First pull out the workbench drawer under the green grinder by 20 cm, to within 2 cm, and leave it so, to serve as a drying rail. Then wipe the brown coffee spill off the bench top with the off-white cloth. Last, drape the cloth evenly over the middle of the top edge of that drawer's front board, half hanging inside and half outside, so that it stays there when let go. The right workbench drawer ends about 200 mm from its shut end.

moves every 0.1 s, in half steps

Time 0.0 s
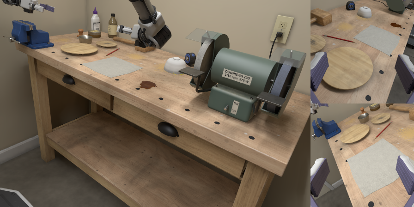C527 R484554506451520585586529542096e468488421 L372554592597519483485489402096e291486555

R498498499 L499498498
R497500490499500496500
R497504480496502491500
R499510463490504484500 L497498497
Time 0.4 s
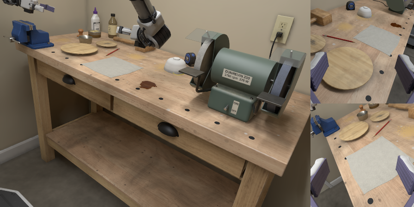C527 R484555504453523585587527541096e468487420 L372554592597519483485489402096e292486555

R501516448485504475500
R502522435482506470500
R502526429481506466500
R502528429480506464500
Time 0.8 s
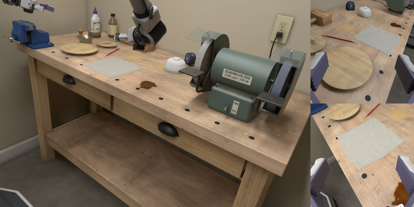C527 R484560492463541583593513535096e469482405 L372554592597519483485489402096e291486555

R503528431480506462500
R501530434480508462500
R502534435482510461500
R502536437484510461500
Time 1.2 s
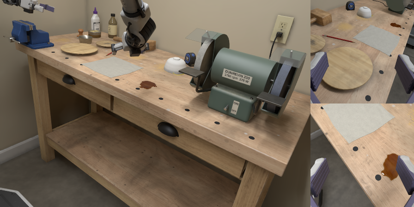C527 R485566479481558579595492529096e468480387 L372554592597519483485489402096e292486555

R502538444486510462500
R502536452487510466500
R502532460488510470500
R501530465489510472496
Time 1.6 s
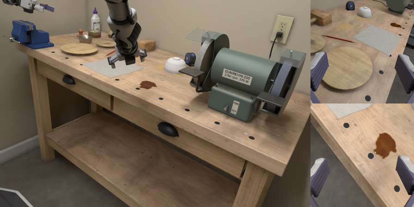C527 R486573471500566575593473524096e469485373 L372554592597519483485489402096e292486555

R501520473494510477500
R500516475495508481500
R500514475494506485500e501516481
R499514473492506486500
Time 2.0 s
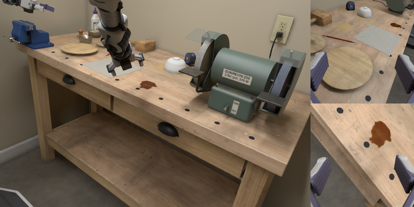C527 R486578466512568572590462520092e469489368 L372554592597519483485489402096e292486555

R501516473492506486500
R503520470493506481496
R508534461492506471500
R511544454493508465494
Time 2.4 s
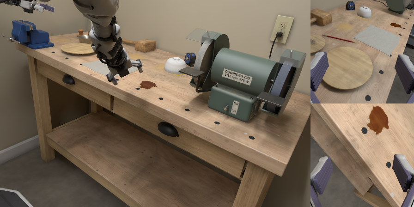C527 R487583460526568568584449519086e470496362 L372554592597519483485489402096e292486555

R514550453494508460500
R519552454496506460495
R522554457495504458500
R526556458498502459495
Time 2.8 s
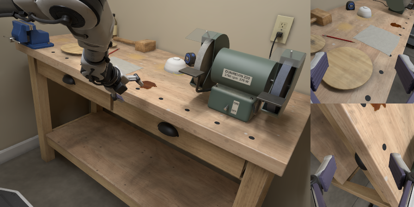C527 R492594452546560565568429518076e471507359 L372554592597519483485489402096e292486555

R529558461500500459500
R536562464501496458494
R541566468501494458500
R548570477504490460495
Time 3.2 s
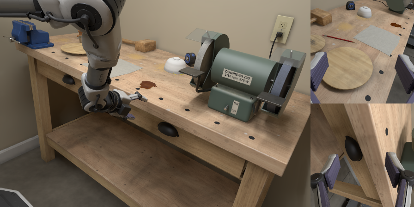C527 R500607445559544567545413518066e476512372 L372554592597519483485489402096e292486555

R554574484504488462500
R556574492507486463500
R557570497507486465500
R549558504507488471500
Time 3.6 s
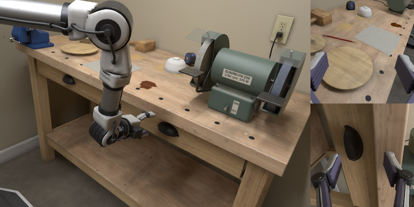C527 R511622444560526576521404517064e480526396 L372554592597519483485489402096e292486555

R536542505506492476500
R522522505504498484500
R511508501
R504500499499502498500
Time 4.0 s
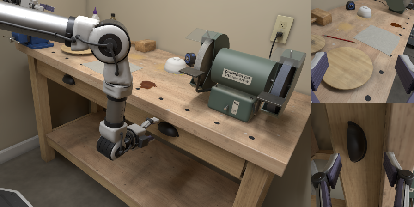C527 R514626445560519578512402515064e479537405 L372554592597519483485489402096e291486555

hold
hold
hold
hold
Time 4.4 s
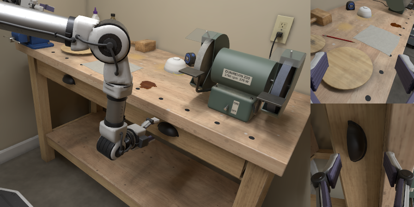C527 R515626445560519578512402515064e479537405 L372554592597519483485489402096e292486555

R498496501
R498496499
R498496499
hold
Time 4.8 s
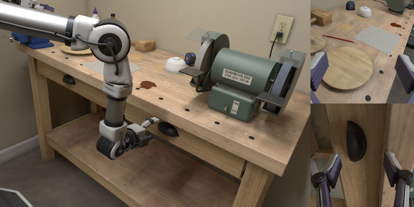C527 R515626445560519578512402515064e479537405 L372554592597519483485489402096e292486555

hold
R507502504
R517508510500500500497
R529518517
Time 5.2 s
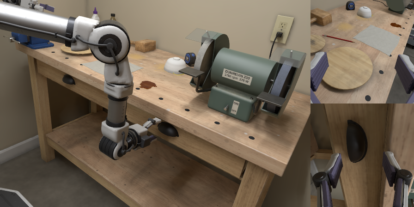C527 R517627446560519578512402515061e478538406 L372554592597519483485489402096e292486555

R539524521
R540524527
R538518527
R532512529
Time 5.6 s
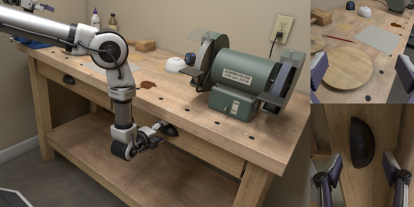C527 R525632451560519578512402515061e476544412 L372554592597519483485489402096e292486555

R528508528
R522504527
R516502521
R507500513
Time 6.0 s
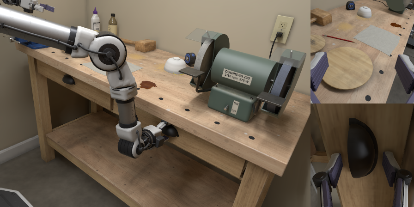C527 R529633456560519578512402515062e475547416 L372554592597519483485489402096e291486555

hold
R503500503498500501460
R503500503498500501460
R503500503498500501460 L500500500
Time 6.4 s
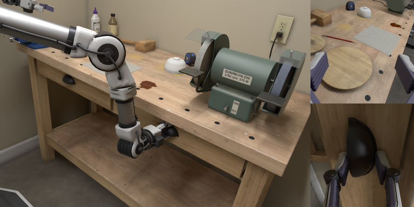C527 R529633456560519578512402515032e475548416 L372554592597519483485489402096e292486555

R503502505498500501460
hold
hold
hold
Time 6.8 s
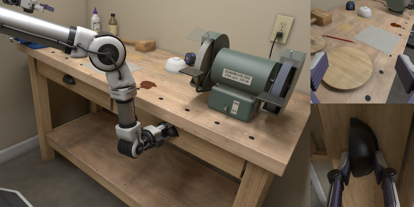C527 R529633456560519578512402515033e475548416 L372554592597519483485489402096e292486555

hold
R495496495
R485496481
R468496459
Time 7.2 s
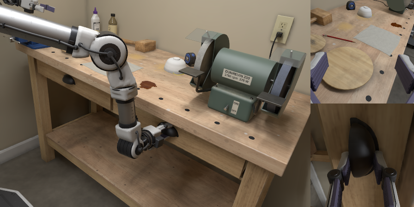C527 R528633455560519578512402515033e475547416 L373555593597519483485488402096e292486555

R451496438
R435496416 L492494494
R427498403
R430498407
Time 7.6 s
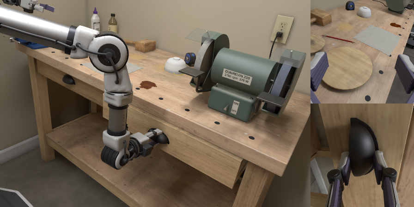C527 R516633440560519578512402515033e477545407 L372554592597519483485489402096e291486555

R437498417
R440498423
R440498421
R443498424
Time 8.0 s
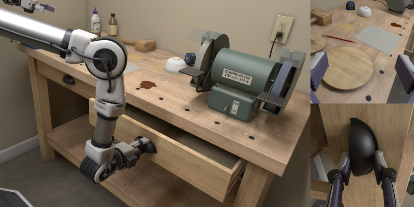C527 R505633425560519578512402515033e478545396 L372554592597519483485489402096e291486555

R449498433
R462498448 L497498497
R471498462
R484498479
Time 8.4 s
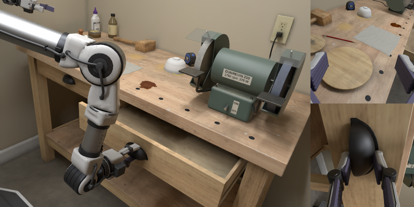C527 R498633417560519578512402515033e477547390 L372554592597519483485489402096e292486555

R493498487
hold
hold
R497498495500500500527
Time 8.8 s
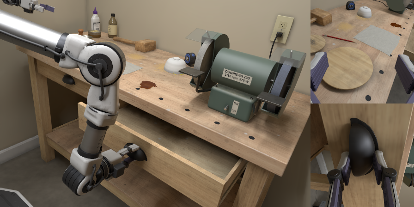C527 R498633416560519578512402515033e477547389 L372554592597519483485489402096e292486555

R496498493
hold
R495496495
R488494487
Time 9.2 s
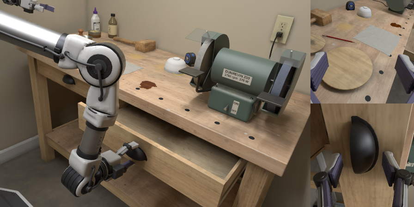C527 R498633415560519578512402515060e477547388 L372554592597519483485489402096e292486555

R477490477502502499500
R468472480505512505500 L498498499
R461452492509522512500
R455434503510530516500
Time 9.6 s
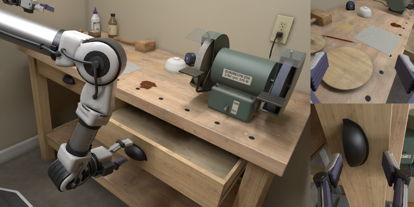C527 R491627412566520572518402510060e478543383 L372554592597519483485489402096e292486555

R451426511513532517500
R456420520515532519500
R462420529515530519500
R473420540516530521500
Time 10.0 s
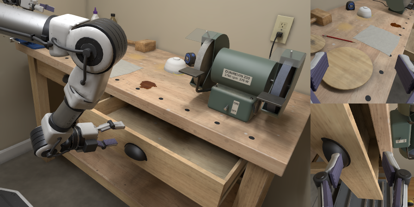C527 R483612417578524558532405497060e478532374 L372554592597519483485489402096e292486555

R482424550516528523500
R493426568517526526500
R503432582516524529497
R512442592512522530500
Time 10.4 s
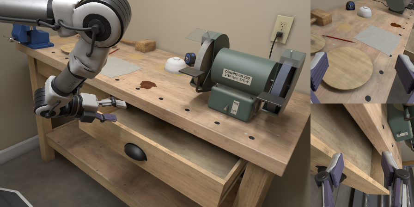C527 R483599430582534547547414480057e479520381 L372554592597519483485489402096e292486555

R518452599510520530494
R517458603508518531500
R514460608509520533493
R508464610507522533500
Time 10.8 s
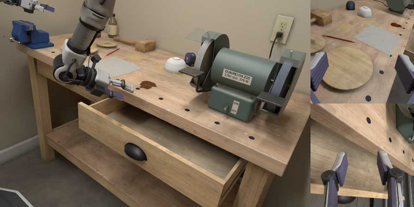C527 R487592451578549539561427468045e473496413 L372554592597519483485489402096e292486555

R504468611506524531494
R498474612506524530500
R497478615506524530494
R493484614506524530500
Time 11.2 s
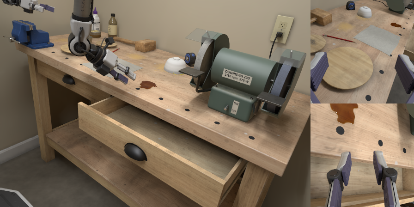C527 R487587473573562529568442455034e450477443 L372554592597519483485489402096e292486555

R491490614508524531500
R486496613510522530500
R484500614512520530500
R483506610514518529500
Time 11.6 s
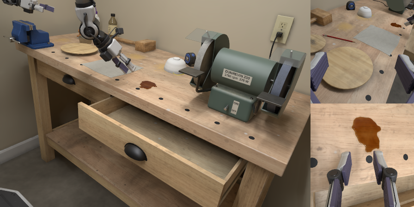C527 R484587496564574522569459441034e431474458 L372554592597519483485489402096e292486555

R482510606517518526500
R484514595519516526500
R484518589519512524500
R486520580520510522500
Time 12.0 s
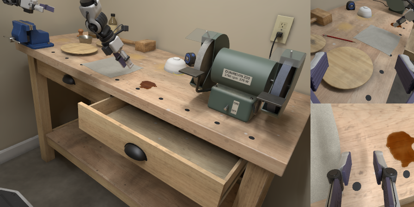C527 R481589514555580524567475430034e425479466 L372554592597519483485489402096e292486555

R486522574520510522500
R488524565520510520500
R490526556517510518500
R494524539514508513500
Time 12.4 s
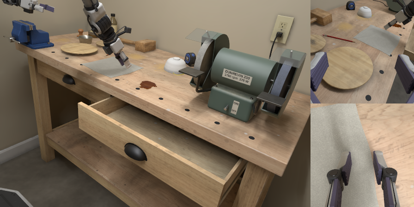C527 R478594529546583531564494423034e425487470 L372554592597519483485489402096e291486555

R498516523511506510500
R500510506
hold
hold
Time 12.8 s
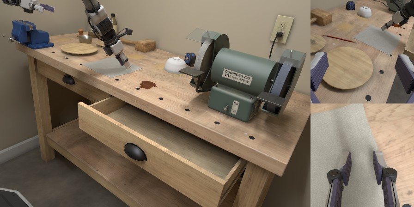C527 R478596533543584534562500422034e425490472 L372554592597519483485489402096e291486555

hold
hold
hold
R498506494
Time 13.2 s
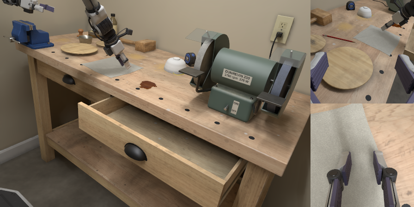C527 R478596533543584534562500422034e426490471 L372554592597519483485489402096e291486555

R498510494
R497512495
R497512497
R497512497
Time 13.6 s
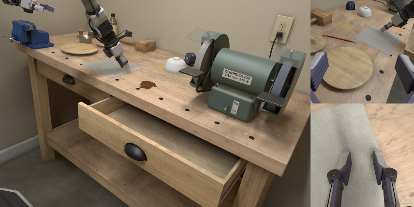C527 R478599533543584534562500422034e426492472 L372554592597519483485489402096e292486555

R498512494
R498512494
R498512494
R498512494
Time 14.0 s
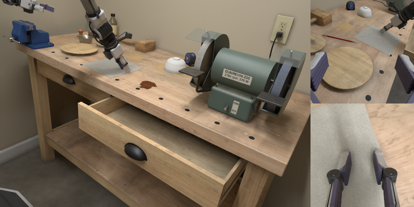C527 R478600533543584534562500422034e426494473 L372554592597519483485489402096e291486555

R498500494
hold
hold
hold
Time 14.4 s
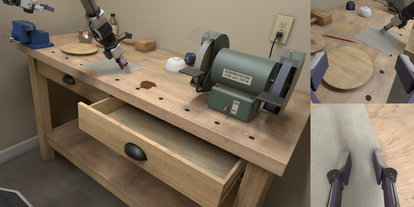C527 R478600533543584534562500422034e426494473 L372555592597519483485489402096e292486555

hold
hold
R498502492
R498506492
